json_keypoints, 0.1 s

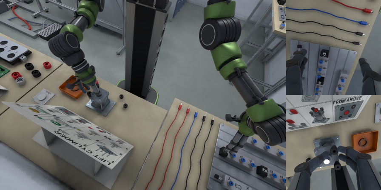R 495 -49 140, -1 -6 -100, -20 -98 6, 22, tips 0 -19 145, 12 19 146, -12 20 146. L 442 593 141, 0 0 -100, -100 0 0, 126, tips 0 75 145, 12 -74 147, -12 -74 147. Base. Camera 807 267 726, -56 -12 -82, -35 93 10
{"right": {"points": [496.4, -41.7, 259.3, 499.2, -28.7, 138.2, 491.0, -69.4, 140.8], "thumb": [0.0, -19.3, 145.2], "index": [11.5, 19.3, 146.5], "middle": [-11.5, 19.5, 146.1]}, "left": {"points": [442.0, 593.7, 260.6, 368.7, 593.4, 140.8, 514.8, 593.5, 140.5], "thumb": [0.0, 75.2, 145.4], "index": [11.5, -74.1, 146.5], "middle": [-11.5, -74.1, 146.5]}, "base": [0.0, 0.0, 0.000]}

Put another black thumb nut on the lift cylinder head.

{"right": {"points": [483.6, -10.3, 275.8, 486.4, 4.5, 154.6, 478.5, -39.9, 157.4], "thumb": [0.0, -21.9, 145.2], "index": [11.5, 19.8, 146.4], "middle": [-11.5, 20.5, 146.1]}, "left": {"points": [442.2, 593.9, 260.4, 369.0, 593.6, 140.6, 515.1, 593.7, 140.3]}, "base": [0.2, 0.0, 0.001]}
